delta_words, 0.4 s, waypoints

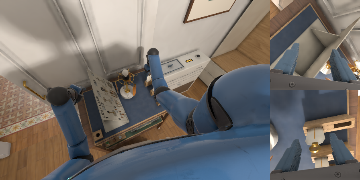R 124 724 619, 0 100 -1, 91 0 41, 60. L -322 558 329, -13 84 53, 43 -44 79, 64. Base. Camera 1757, 0 84 54, 100 0 0

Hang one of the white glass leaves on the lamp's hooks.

R down 31 tipaway 0 L right 0 B500500500
